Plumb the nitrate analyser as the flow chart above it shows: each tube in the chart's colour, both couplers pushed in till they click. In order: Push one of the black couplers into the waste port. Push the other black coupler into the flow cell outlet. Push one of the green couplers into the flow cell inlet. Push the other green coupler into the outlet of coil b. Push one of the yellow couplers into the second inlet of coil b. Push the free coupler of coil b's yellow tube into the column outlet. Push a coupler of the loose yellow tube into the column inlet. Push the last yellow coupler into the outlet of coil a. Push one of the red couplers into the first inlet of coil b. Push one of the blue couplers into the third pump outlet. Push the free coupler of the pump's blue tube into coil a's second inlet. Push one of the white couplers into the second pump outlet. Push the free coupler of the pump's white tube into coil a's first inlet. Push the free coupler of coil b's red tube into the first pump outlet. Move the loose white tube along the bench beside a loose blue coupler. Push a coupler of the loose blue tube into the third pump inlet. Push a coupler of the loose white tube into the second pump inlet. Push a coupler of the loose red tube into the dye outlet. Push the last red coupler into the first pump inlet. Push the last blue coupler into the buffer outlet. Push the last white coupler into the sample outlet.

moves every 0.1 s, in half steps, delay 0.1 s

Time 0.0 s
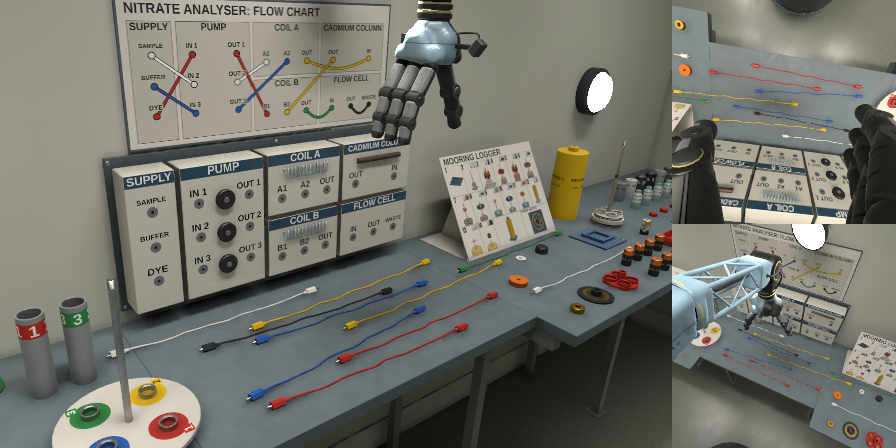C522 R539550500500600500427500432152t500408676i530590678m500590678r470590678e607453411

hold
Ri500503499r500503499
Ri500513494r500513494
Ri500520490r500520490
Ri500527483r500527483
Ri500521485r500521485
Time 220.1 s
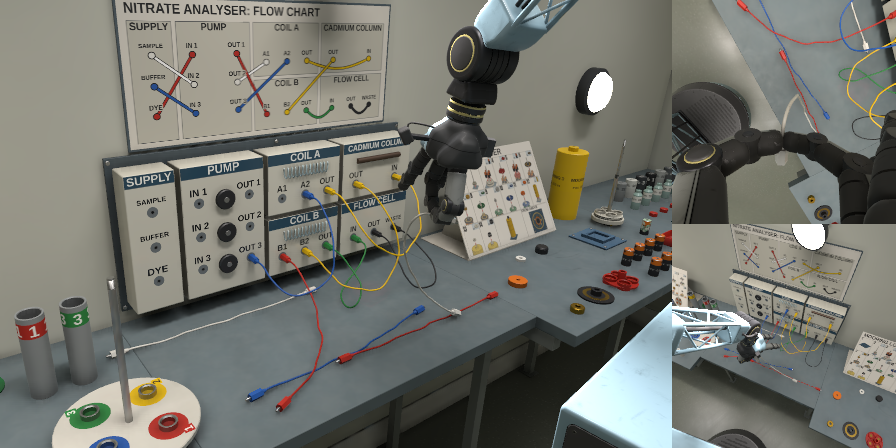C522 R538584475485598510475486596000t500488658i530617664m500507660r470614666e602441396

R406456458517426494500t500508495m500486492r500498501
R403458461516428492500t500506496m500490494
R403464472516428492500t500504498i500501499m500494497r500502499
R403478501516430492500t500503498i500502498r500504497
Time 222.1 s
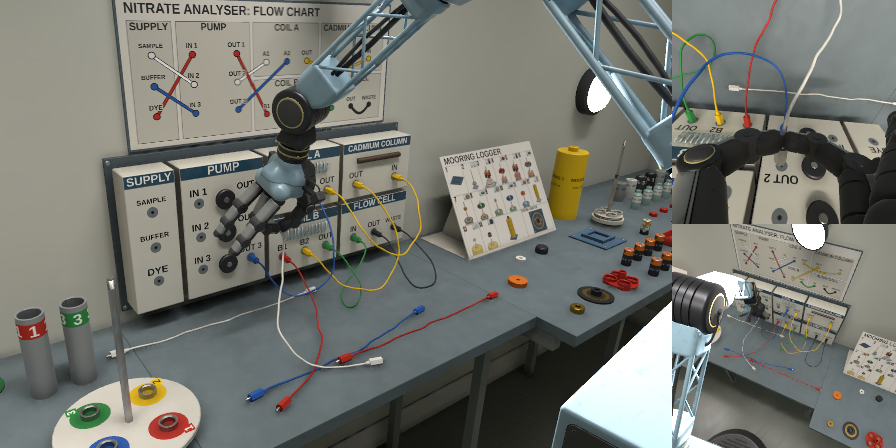C522 R468614518482596523423501436000t500487658i530618663m500507661r470617663e556481450

hold
hold
hold
R499502503501500502500r500499501
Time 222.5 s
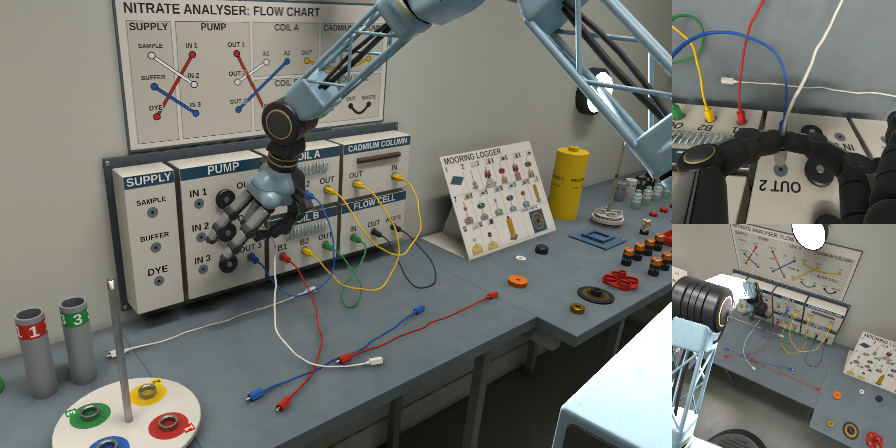C522 R465617521482595524422501437000t500487658i530618663m500507661r470617663e555483451

R493510510
R488516517i500499500r500498502
R489514514
Ri500498501
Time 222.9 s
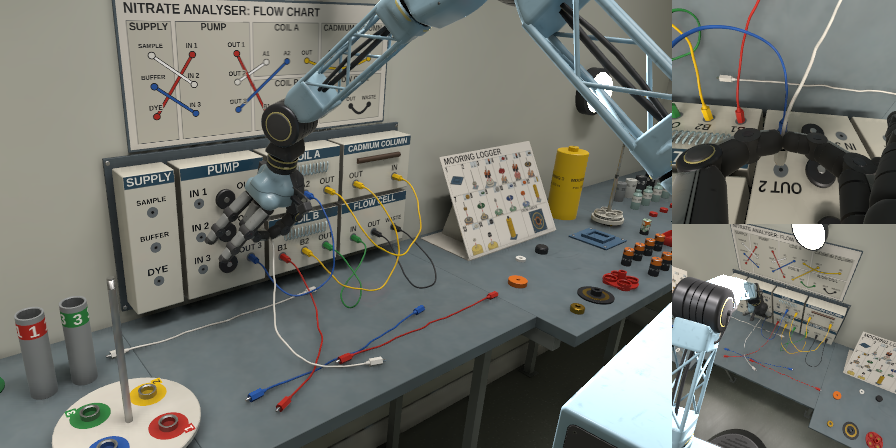C522 R463619523481595524422500437000t500487658i530617664m500507661r470616664e554486453

hold
R500498500
hold
hold
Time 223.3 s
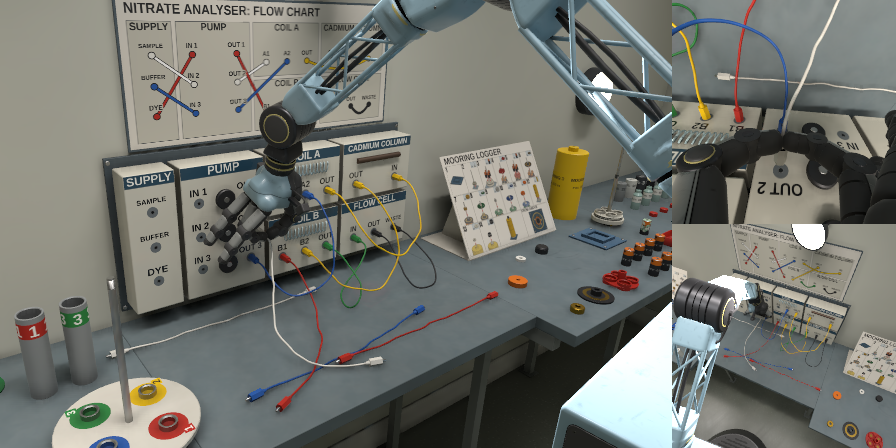C522 R463619524481595524422500437000t500487658i530615664m500507661r470616665e553486453

hold
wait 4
R494492505493498494500
R489486510486498489500
R489492514
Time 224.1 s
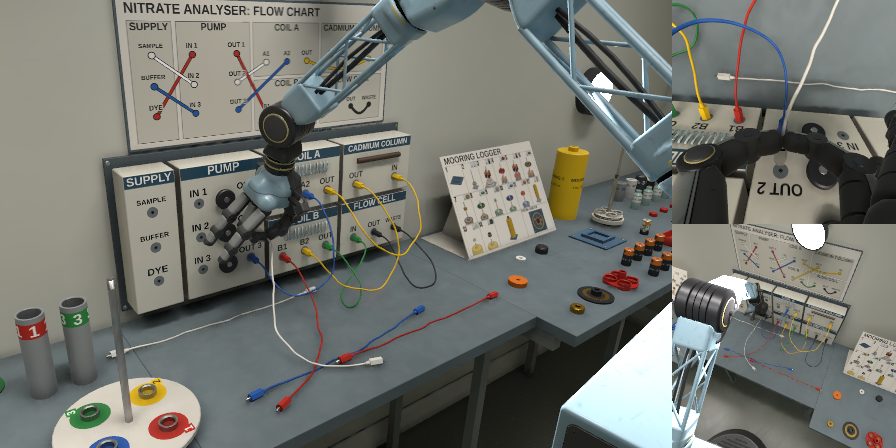C522 R462618524483596521423500436000t500487658i530615664m500508661r470615665e553488455

R490502511
R491506509
R493506510
R495506509
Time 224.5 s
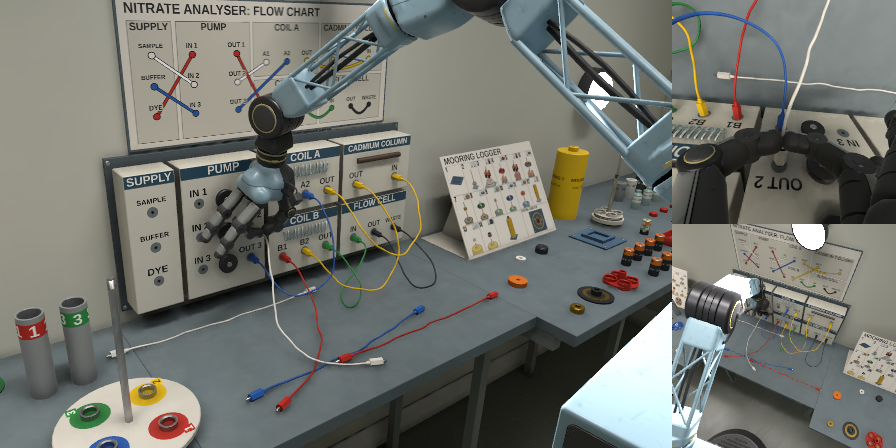C522 R460618526486597518423500436000t500487658i530615664m500508661r470615665e552492457

R494504507
R494502507
R494500507
R496492506507498506500i500501500
